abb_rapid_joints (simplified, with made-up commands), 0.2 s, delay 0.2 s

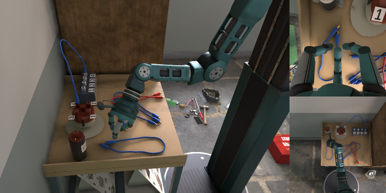R joints 2 13 85 37 -66 108, 551 36 62, 27 -4 -96, -50 -86 -11, 24, tips 0 -23 152, 21 12 152, 12 -7 130. Torso joints 815. Base. Camera 659 632 705, -26 -74 -62, -96 29 5
MoveAbsJ [2.4,12.7,85.5,36.7,-66.2,107.6], v10, fine, tool0;
g_MoveTo 23.6;
Set_thumb [0.0,-23.3,152.3];
Set_index [20.6,11.9,152.1];
Set_middle [11.5,-6.6,130.1];
Set_torso [814.9];
Set_base [0.0,0.0,0.0];

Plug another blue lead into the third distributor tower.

MoveAbsJ [2.5,14.2,82.1,37.3,-62.6,109.7], v80, fine, tool0;
g_MoveTo 23.4;
Set_thumb [0.0,-24.0,152.4];
Set_index [20.6,12.1,152.0];
Set_middle [11.4,-6.7,130.2];
